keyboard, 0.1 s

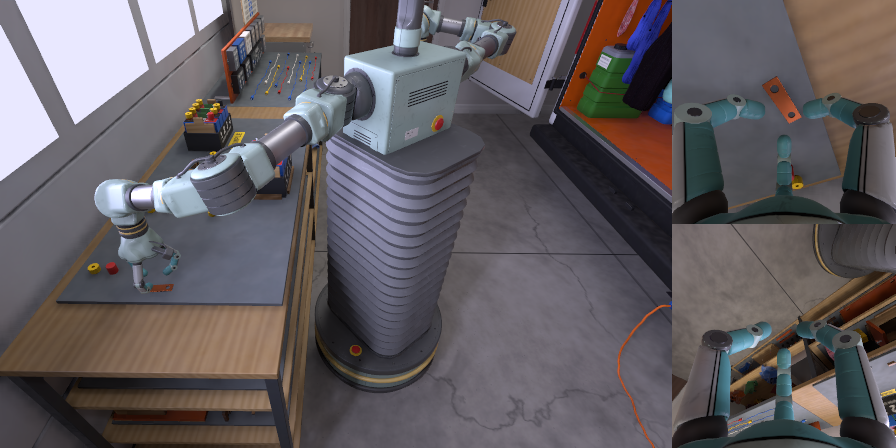R 313 497 1476, 0 100 0, -94 0 -33, 34, tips 0 -25 146, 22 12 147, -22 12 147. L -449 684 605, 1 100 -7, 9 -7 -99, 46, tips 0 31 133, 27 -15 132, -27 -15 132. Base. Camera 729, 1 64 77, 100 -1 0

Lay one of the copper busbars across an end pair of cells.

-
